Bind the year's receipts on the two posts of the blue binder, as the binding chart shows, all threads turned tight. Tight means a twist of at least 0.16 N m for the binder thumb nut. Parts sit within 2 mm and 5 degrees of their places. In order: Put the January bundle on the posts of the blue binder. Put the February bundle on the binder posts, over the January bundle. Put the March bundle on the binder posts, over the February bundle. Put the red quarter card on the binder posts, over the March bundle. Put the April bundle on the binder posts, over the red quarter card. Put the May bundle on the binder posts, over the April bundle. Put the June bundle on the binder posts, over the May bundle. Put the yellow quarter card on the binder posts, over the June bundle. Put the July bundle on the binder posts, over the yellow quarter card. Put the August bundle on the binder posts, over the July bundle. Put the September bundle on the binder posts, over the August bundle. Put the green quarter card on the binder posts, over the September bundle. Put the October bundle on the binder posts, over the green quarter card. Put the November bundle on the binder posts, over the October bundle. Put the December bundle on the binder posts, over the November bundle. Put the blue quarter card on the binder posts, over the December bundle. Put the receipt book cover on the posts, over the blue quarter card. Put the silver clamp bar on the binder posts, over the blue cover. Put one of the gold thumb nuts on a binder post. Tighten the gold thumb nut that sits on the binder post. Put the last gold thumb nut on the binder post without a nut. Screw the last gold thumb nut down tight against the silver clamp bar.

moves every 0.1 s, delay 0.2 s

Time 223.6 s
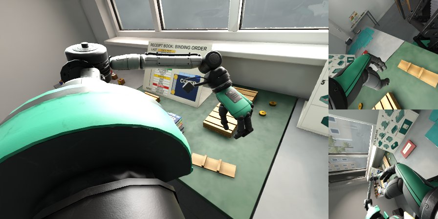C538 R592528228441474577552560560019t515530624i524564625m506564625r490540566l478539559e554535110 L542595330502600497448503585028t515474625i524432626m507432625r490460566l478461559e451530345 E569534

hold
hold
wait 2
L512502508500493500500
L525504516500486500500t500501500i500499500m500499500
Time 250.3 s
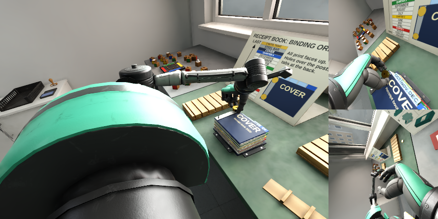C537 R591528222446474580556560557019t515530624i524564625m506564625r490540566l478539559e546535107 L555601370501600500511500401025t515473625i523433625m506433625r490460566l479461560e471548349 E573534

Lt501487496i499504498m500504498r500500498l500500498
L500500500t502479493i499509497m499507497r500500497l501500497
L500500500500502500500t502479493i499510497m499508497
L499499501500520500500t503477491i499512496m500508496r500500497l501499497
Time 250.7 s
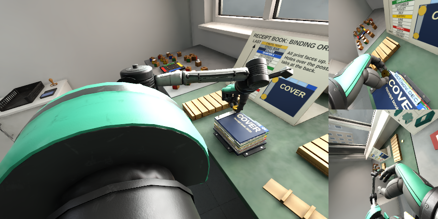C537 R591528222446474580556560557019t515530624i524564625m506564625r490540566l478539559e547535107 L555601370500600500510500401019t515469624i523435625m506436624r490460565l478461558e472549350 E573534

L498499502500541500500r500500497
L497499502499551500500i498512497m500509497l500500498
L498499502499553500500m499508498r500500497l500500498
L498499502499549499500t501478492l500500498
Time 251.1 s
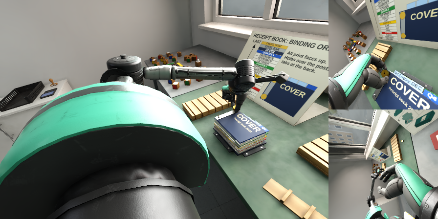C537 R591528222446474580556560557019t515530624i524564625m506564625r490540566l478539559e547535107 L555601370499600500471500404017t516468624i524436625m506438623r490460561l479460555e465541350 E573534

L498500502500543499500t500480493m500506497r500499497l500499498
L498500502500539499500t499483494i499510497m500505498l500499498
L498500503500535499500t499485495i499509497m501504498
L498500503500532500500t499487496r499499499l500499499
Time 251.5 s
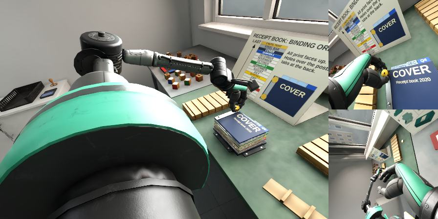C537 R591528222446474580556560557019t515530624i524564625m506564625r490540566l478539559e547535107 L555601370499600500417499444017t517468624i524435625m506438624r490459558l479460553e456524346 E573534

L498500503500531500500t498488497m500504499
L499500502500533500500t498488496i498511497r500499499
L499501502500536500500t498487496m500506498r500499499
L500501501499539500500t498488496
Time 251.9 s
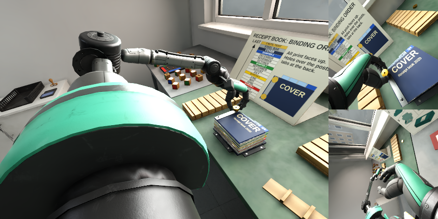C537 R591528222446474580556560557019t515530624i524564625m506564625r490540566l478539559e546535107 L554601370499600500401499489017t516467624i524434625m506437625r490458557l478459551e456523346 E573534

L500500501499545500500m500505498r500499499
L500500500500551501500t499489497
L501500500500555501500
L501500500499554501500t500491497i499508498m500505498
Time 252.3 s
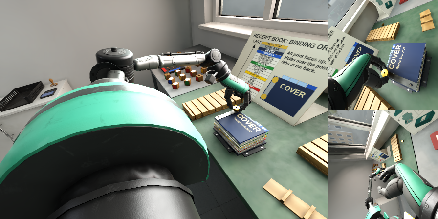C537 R591528222446474580556560557019t515530624i524564625m506564625r490540566l478539559e547535107 L555601371500600501412500548017t515467624i524434625m506436625r490457556l478459551e461534348 E573534

L500500499499538501500t500496498i499503499m500502499
L500500499500518501500t501500500i500499500m500499500
Lt501500500i500498500m500498500
Lt500501500i500498500m500498500
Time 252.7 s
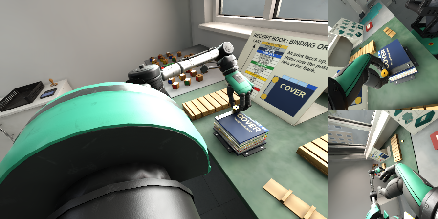C537 R591528222446474580556560557019t515530624i524564625m506564625r490540566l478539559e546535107 L555601371500600500457500590018t514469624i524434625m506436624r490457556l478459551e478550350 E573534

Lt500501500i500497500m500497500
Lt500503500i500496500m500496500
Lt500503500i500498500
L500499500500499500500t500504500i500501500r500501501l500500501
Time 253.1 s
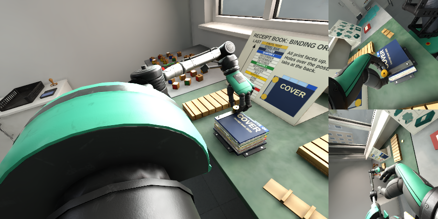C537 R591528222446474580556560557019t515530624i524564625m506564625r490540566l478539559e547535107 L555601371500600501459499591023t514470624i524431625m506433625r490457556l478459551e480551350 E573534

L499500500500482500500t500503500i500501500r500502504
L498501501500460499500t501503500l501502505
L497499501500448499500r500501507l500501503
L497498501500445499500l501503504
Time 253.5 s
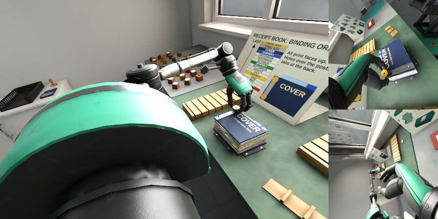C537 R591528222446474580556560557019t515530624i524564625m506564625r490540566l478539559e546535107 L555602371499600501443499582029t514474624i524431625m506431625r490459558l478459552e477549350 E573534

L498499500500449499500m500500501r500500504l501502503
L499499500500455498500r500500502l501501503
L499499500500460498500
L499499500500465499500r500500501
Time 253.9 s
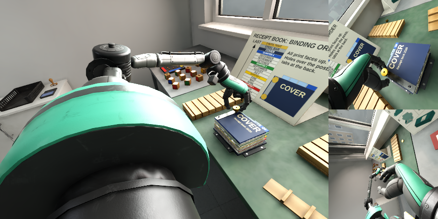C537 R591528222446474580556560557019t515530624i524564625m506564625r490540566l478539559e547535107 L555602371499600501404498529031t515476624i524430625m506430625r490459564l479462557e460531348 E573534

L499498500500469499500l500499501
L500499500500471499500e506477496
L500499498500472500500i499501500e504493499
L501500498500468500500e496511502
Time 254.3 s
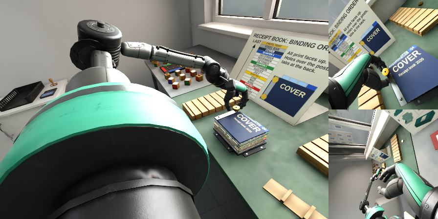C537 R591528222446474580556560557019t515530624i524564625m506564625r490540566l478539559e547535107 L554601371499600500404499472031t515476624i524430625m506430626r490459565l479461559e458518345 E573534

L501500499500464500500
L502499500500460500500
L502499500500453500500
L502500499501447500500
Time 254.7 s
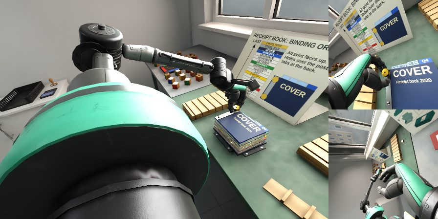C537 R591528222446474580556560557019t515530624i524564625m506564625r490540566l478539559e547535107 L554601370499600500428499430031t515476624i523430625m506430626r490459566l479461559e458520345 E573534

L501500499501445501500e531577507
L501500498500452501500t500497500i501504500m500504500e536567501
L501500497500473501500t500496500i501505500m500506500
Li500505500
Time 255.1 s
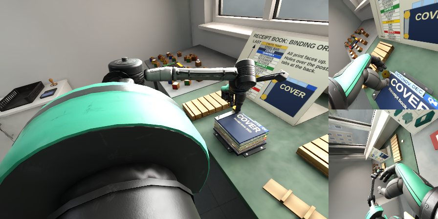C537 R592528222446474580556560557019t515530624i524564625m506564625r490540566l478539559e547536107 L555601371501600500496500400030t515476624i523430625m506431626r490459566l479461559e466543349 E573534

Lt500496500i500504500m500503500
Lt500498500i500501500
Lt501487496i499507498m500508497r500500499l500500499
Lt502475491i498513496m499514494r500500497l500500497
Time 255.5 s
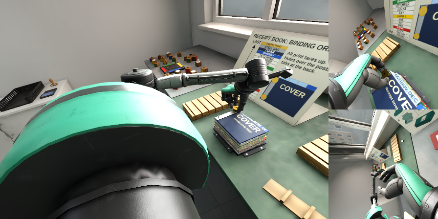C537 R592528222446474580556560557019t515530624i524564625m506564625r490540566l478539559e547535107 L555601370500600500511500401021t516472624i524436626m506436626r490459566l479461559e472552349 E573534

L500500500500507500500t502475491i498513496
L499500501500527500500t501477492i498513496r500500497
L498500502500545500500t501483494i498510497m500510496r500500497l501499498
L497500502500553500500t500486496i499506498m501506498l501499498
L497500502499552500500t500487496r500500497l501499498e476441489
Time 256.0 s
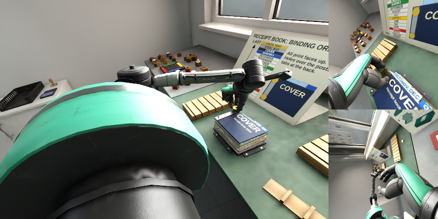C537 R591528222446474580556560557019t515530624i524564625m506564625r490540566l478539559e547535107 L555602370500600500494500400017t516470624i524438625m505438625r490459562l479461556e468546349 E573534

L497500501499546500500t499488497m500505498l500500498
L497500502499540499500t498490497i498506498m500505498r500499497l500500498
L497500502500536499500t498492498l500500498
L497500502500533500500l500499498
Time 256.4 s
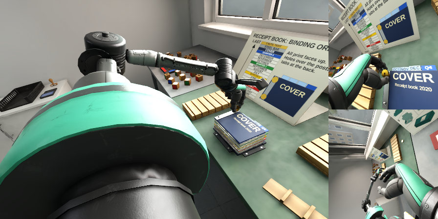C537 R591528222446474580556560557019t515530624i524564625m506564625r490540566l478539559e547535107 L555601370499600500434499425018t517470624i525437625m506438625r490459560l479460554e458523346 E573534

L498500503500530500500t498491498i499508498r499499498e499500500
L498500503500529500500t498490497i499509497m500507497
L498501503500532500500r499499499
L499501502500537500500t497491497l500499500
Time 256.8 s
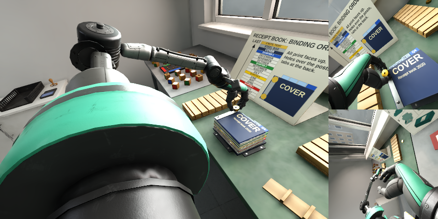C537 R591528222446474580556560557019t515530624i524564625m506564625r490540566l478539559e546535107 L555601370499600500405499468018t517469624i524435625m506437625r491459557l479459552e457519345 E573534

L499501501500541500500
L500501501500546500500t498490497i497510497m500508497r500499500
L500501501499551501500t499489497i497511498m500509497
L500500500499554501500t499488496i498511497
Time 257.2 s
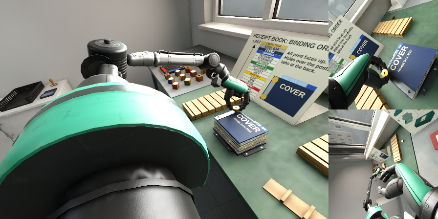C537 R591528222446474580556560557019t515530624i524564625m506564625r490540566l478539559e547535107 L555601371500600501403500524017t516468624i525435625m506437625r490458556l478458551e459530348 E573534

L500500500499553501500t499490497i498509498m500508497
L500500500500537501500t500496499i499503499m500503499
L500500500500516501500t501500500i500499500m500499500
L499500500500504501500t500501500i500498500m500498500
